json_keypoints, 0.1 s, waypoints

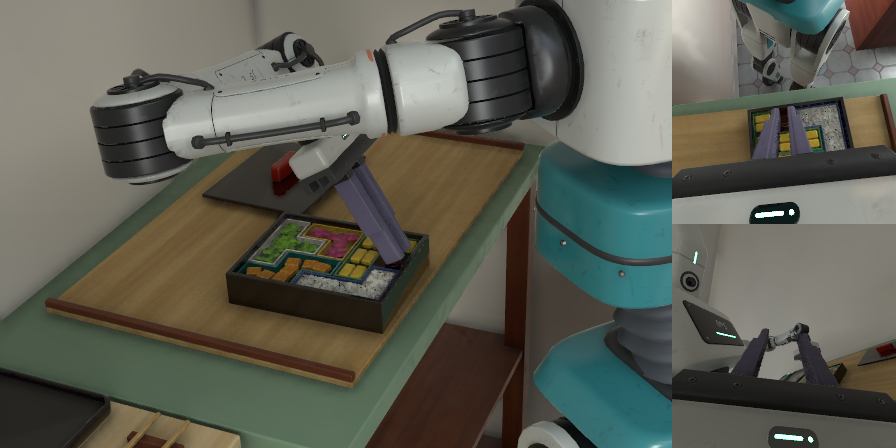R 262 -117 257, 22 89 39, 77 9 -63, 51. L 274 219 64, -38 -34 -86, -67 74 0, 13. Base. Camera -769 734 748, 81 -34 -49, -42 -91 -5
{"right": {"points": [236.0, -223.9, 209.7, 235.1, -119.7, 278.9, 289.6, -113.6, 234.5]}, "left": {"points": [319.8, 260.0, 167.3, 262.8, 231.2, 64.3, 285.2, 206.4, 64.3]}, "base": [0.0, 0.0, 0.000]}

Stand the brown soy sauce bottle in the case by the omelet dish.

{"right": {"points": [236.1, -223.9, 209.0, 235.0, -120.0, 278.5, 289.8, -113.9, 234.5]}, "left": {"points": [319.9, 260.0, 166.4, 249.5, 246.1, 63.4, 298.8, 191.6, 63.3]}}
